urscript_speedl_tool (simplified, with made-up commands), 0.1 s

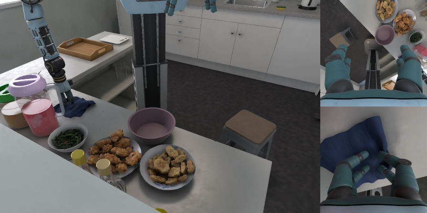R -500 661 930, 0 100 0, -62 0 78, 20, tips 19 -18 131, 19 18 131, -19 18 131, -19 -18 131. L 87 143 674, 0 100 0, -96 0 -27, 112, tips 19 66 131, 19 -66 131, -19 -66 131, -19 66 131. Camera 678, 0 60 80, 100 1 0

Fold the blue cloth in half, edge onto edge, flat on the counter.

right: speedl(in_tool([-0.033, 0.013, 0.001, 0.03, 0.01, -0.13]), a=5)
right: rq_move(210)
right: set_thumb([0.000, 0.000, 0.000])
right: set_index([0.000, 0.000, 0.000])
right: set_middle([0.000, 0.000, 0.000])
right: set_ring([0.000, 0.000, 0.000])
left: speedl(in_tool([0.000, 0.000, 0.000, 0.00, 0.00, 0.00]), a=5)
left: rq_move(0)
left: set_thumb([0.000, 0.000, 0.000])
left: set_index([0.000, 0.000, 0.000])
left: set_middle([0.000, 0.000, 0.000])
left: set_ring([0.000, 0.000, 0.000])
